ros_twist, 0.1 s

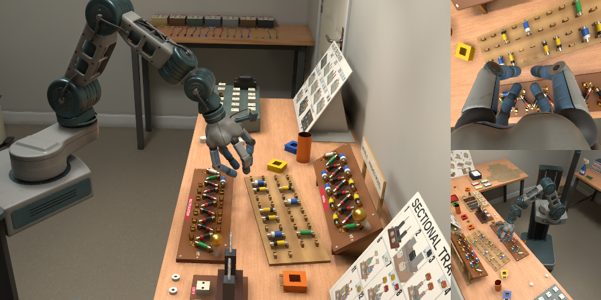R 439 -380 119, 28 -31 -91, -90 25 -36, 33, tips 0 -26 158, 26 0 158, 0 26 157, -26 0 157. Base. Camera -587 -1161 794, 70 57 -44, 64 -77 1

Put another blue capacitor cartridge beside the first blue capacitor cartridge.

twist: {linear: {x: 0.290, y: -0.002, z: -0.082}, angular: {x: -0.29, y: 0.14, z: 0.75}}
gripper: {position: 0.034}
thumb: {thumb_x: 0.000, thumb_y: 0.000, thumb_z: 0.000}
index: {index_x: 0.000, index_y: 0.000, index_z: 0.000}
middle: {middle_x: 0.000, middle_y: 0.000, middle_z: 0.000}
ring: {ring_x: 0.000, ring_y: 0.000, ring_z: 0.000}
cmd_vel: {linear: {x: 0.000, y: 0.000}, angular: {z: 0.00}}
